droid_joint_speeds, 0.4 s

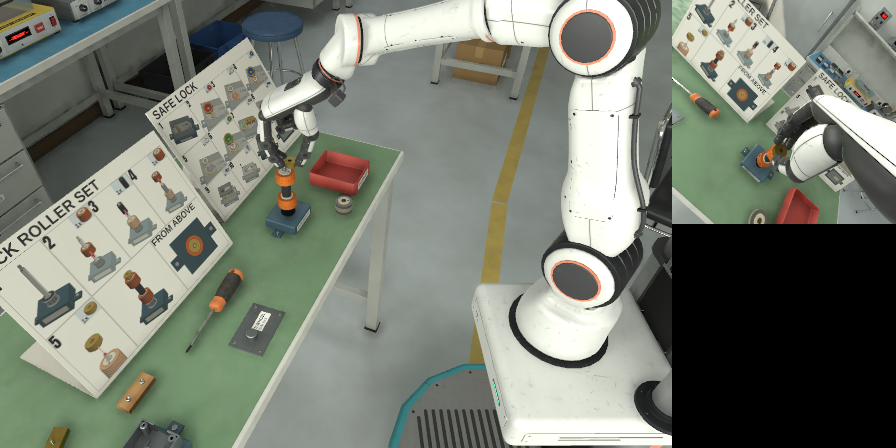R joints 43 11 103 20 44 -64, 557 -340 1017, -1 0 -100, 98 -18 -1, 19, tips 21 46 176, 34 85 178, 9 88 178, -14 60 80, -31 60 72. Torso joints 482. Camera 463 539 1654, 0 -73 -69, -100 0 0

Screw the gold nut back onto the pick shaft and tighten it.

[0.01, 0.15, -0.14, 0.02, -0.01, -0.02, 0.96, 0.000, 0.000, 0.000, 0.000, 0.000, 0.000, 0.000, 0.000, 0.000, 0.000, 0.000, 0.000, 0.000, 0.000, 0.000, 0.000]
